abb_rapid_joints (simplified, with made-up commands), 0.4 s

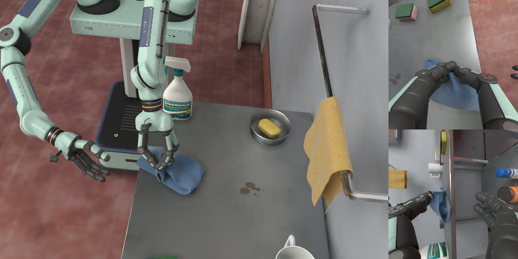R joints 38 100 70 65 -32 38 77, 802 13 894, 38 90 -21, -8 -19 -98, 100, tips 0 -62 176, 15 60 178, -15 60 178. L joints -24 57 -30 80 -27 27 101, 819 203 971, 48 17 -86, -6 -97 -22, 0, tips 0 11 176, 15 -1 178, -15 -20 179. Torso joints 584. Camera 1563 323 2033, -64 -2 -77, -8 100 5
T_ROB_R: MoveAbsJ [38.3,100.1,69.7,64.8,-32.0,37.9,76.8], v10, fine, tool0;
T_ROB_R: g_MoveTo 99.5;
T_ROB_R: Set_thumb [0.0,-62.1,176.4];
T_ROB_R: Set_index [15.2,60.0,178.2];
T_ROB_R: Set_middle [-15.2,59.9,178.0];
T_ROB_L: MoveAbsJ [-24.2,57.3,-30.3,79.7,-27.2,26.8,101.1], v10, fine, tool0;
T_ROB_L: g_MoveTo 0.0;
T_ROB_L: Set_thumb [0.0,10.8,176.4];
T_ROB_L: Set_index [15.2,-1.3,177.6];
T_ROB_L: Set_middle [-15.2,-19.6,178.6];
Set_torso [584.2];

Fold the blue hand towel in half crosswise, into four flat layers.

T_ROB_R: g_MoveTo 99.3;
T_ROB_R: Set_index [15.2,60.3,178.2];
T_ROB_R: Set_middle [-15.2,60.2,178.0];
T_ROB_L: MoveAbsJ [-21.5,60.1,-26.1,78.0,-27.3,23.0,97.2], v150, fine, tool0;
T_ROB_L: Set_thumb [0.0,6.9,174.6];
T_ROB_L: Set_index [15.2,-0.2,177.2];
T_ROB_L: Set_middle [-15.2,-15.5,177.3];
